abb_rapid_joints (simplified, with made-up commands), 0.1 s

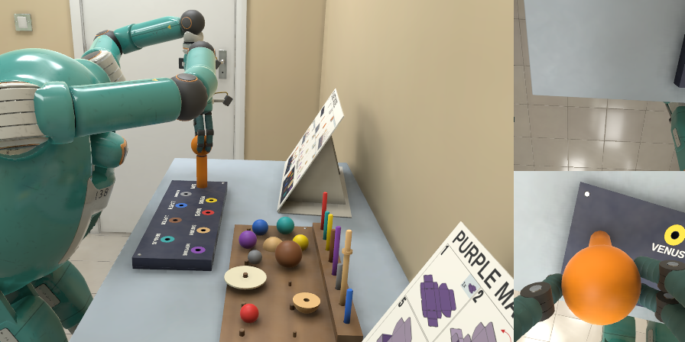R joints 120 -8 -59 64 84 -102 168, 329 257 144, -1 0 -100, 31 -95 0, 48, tips 0 -33 146, 12 33 147, -12 32 147. L joints 133 132 -92 126 -71 104 -67, 283 460 216, 0 0 -100, 0 -100 0, 126, tips 0 75 145, 12 -74 147, -12 -74 147. Torso joints 417. Base. Camera 482 -1042 508, 0 95 -32, 100 1 3
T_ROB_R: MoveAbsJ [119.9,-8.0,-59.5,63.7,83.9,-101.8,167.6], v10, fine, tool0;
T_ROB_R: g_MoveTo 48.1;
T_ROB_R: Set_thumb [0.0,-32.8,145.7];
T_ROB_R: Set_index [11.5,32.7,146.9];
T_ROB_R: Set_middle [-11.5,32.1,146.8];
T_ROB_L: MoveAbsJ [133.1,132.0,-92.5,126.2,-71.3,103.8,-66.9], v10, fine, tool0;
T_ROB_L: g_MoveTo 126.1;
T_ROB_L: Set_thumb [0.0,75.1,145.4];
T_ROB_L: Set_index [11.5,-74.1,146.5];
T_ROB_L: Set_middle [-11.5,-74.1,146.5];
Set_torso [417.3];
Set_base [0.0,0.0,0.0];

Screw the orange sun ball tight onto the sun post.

T_ROB_R: MoveAbsJ [119.9,-8.0,-59.5,63.8,83.9,-101.8,166.9], v10, fine, tool0;
T_ROB_R: g_MoveTo 33.1;
T_ROB_R: Set_thumb [0.0,-27.3,144.7];
T_ROB_R: Set_index [11.5,28.7,146.4];
T_ROB_R: Set_middle [-11.5,28.1,146.3];
Set_base [-0.1,0.0,0.0];
